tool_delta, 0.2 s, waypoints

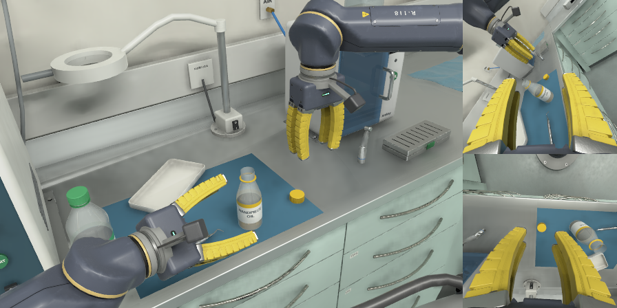R 140 426 683, 0 100 -1, -90 0 -44, 51. L -26 422 495, 72 16 67, 43 65 -62, 80. Camera 581, -4 53 85, 100 7 0

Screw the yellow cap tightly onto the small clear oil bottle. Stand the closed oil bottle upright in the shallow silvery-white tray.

R480506528500499500499 L477509525521496470499
